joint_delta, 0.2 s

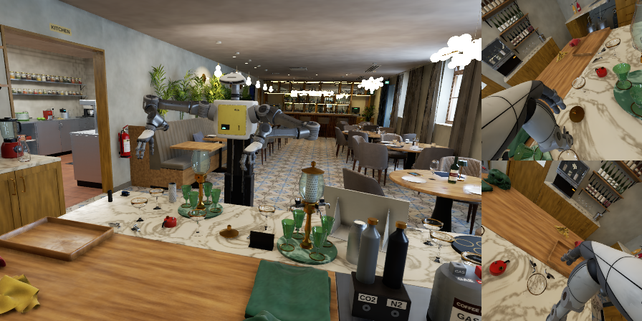R joints 76 75 -90 112 50 -51 75, 690 -332 372, 0 -1 -100, 100 -4 0, 104, tips 9 -10 133, 26 113 135, 7 113 135, -10 43 71. L joints 39 70 -50 127 49 -60 44, 589 259 334, 0 0 -100, -91 42 0, 51, tips 13 -17 134, 25 -85 136, 7 -84 135, -11 -44 71. Torso joints 924. Base. Camera 2109 662 702, -94 -28 -21, -29 96 3

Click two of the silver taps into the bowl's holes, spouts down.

R500499500500500499501500t500500500i500501500m500500500r500500500 L499501500500501502499501t500500500i500500500m500500500r500500499 B501450500
